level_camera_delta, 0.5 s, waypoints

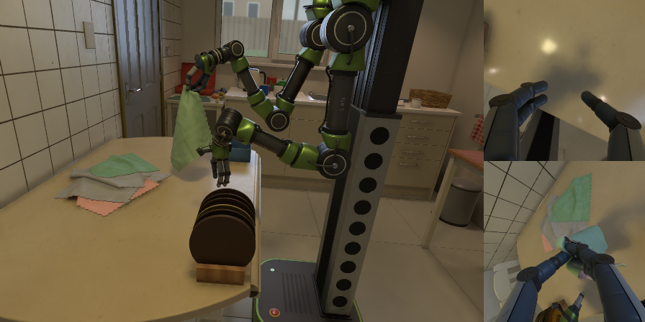R -201 173 1213, -57 81 -12, 53 48 70, 0, tips 0 0 144, 12 9 148, -12 15 143. L -55 454 975, 0 100 1, -41 0 91, 50, tips 0 34 145, 12 -33 147, -12 -33 147. Base. Camera 1342, 2 36 93, 100 -6 0

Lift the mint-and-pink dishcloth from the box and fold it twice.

R500500500500500499500t500520486i500476488m500498499 L500500500500500500501i500500499m500499500
